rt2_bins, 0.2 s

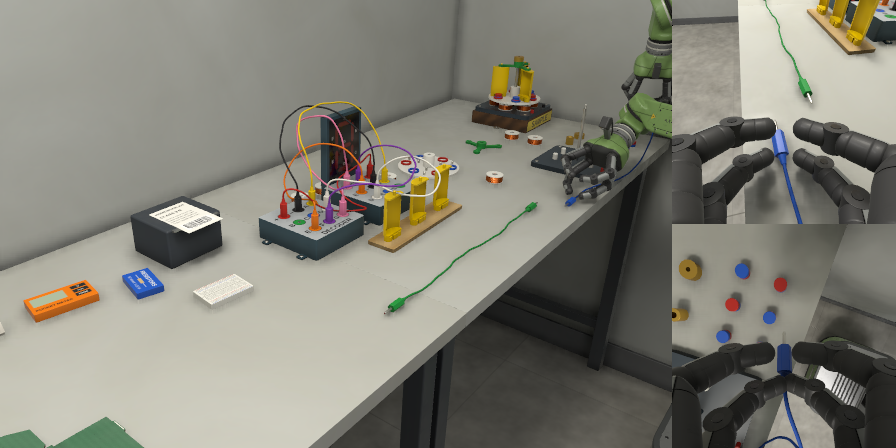R 485 -214 127, 7 -19 -98, -94 -35 0, 12, tips 18 -14 131, 18 14 130, -18 6 144, -18 -5 142. L 492 177 38, 19 86 -48, 98 -21 0, 12, tips 18 14 131, 18 -14 130, -18 -16 146, -18 16 147. Base. Camera 64 1481 560, 58 -69 -43, -76 -65 0

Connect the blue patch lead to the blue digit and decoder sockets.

0 128 128 128 128 128 128 232 128 128 128 128 128 128 128 128 128 128 128 128 127 126 121 128 128 128 231 128 128 128 128 128 128 128 128 128 128 128 128 128 128 128
